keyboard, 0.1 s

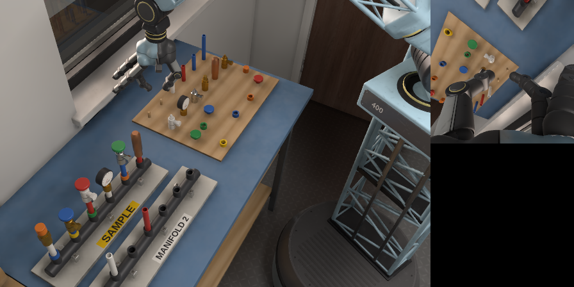R -157 931 1046, -5 100 -1, -99 -5 -11, 30, tips 0 -28 176, 30 123 159, 0 26 178, -30 125 157. Base. Camera 1154, 2 75 66, 100 -2 0

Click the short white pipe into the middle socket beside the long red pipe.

> d4 f4 w23 q1
